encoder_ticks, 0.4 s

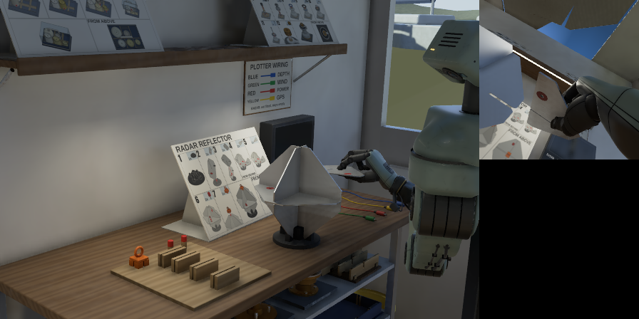R joints 118 50 53 113 -72 -85, -44 -750 183, 71 -67 -20, 16 -11 98, 0, tips 19 41 150, 28 57 146, 6 56 143, -13 45 71. Torso joints 434. Base. Camera 745 990 651, -25 -94 -23, -97 25 2
3394,2618,2654,3332,1228,1078,0,19,41,150,28,57,146,6,56,143,-13,45,71,434,0,0,2048

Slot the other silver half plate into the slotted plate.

3394,2601,2611,3389,1190,1034,0,21,79,133,27,46,140,6,44,135,-13,45,71,434,0,0,2048
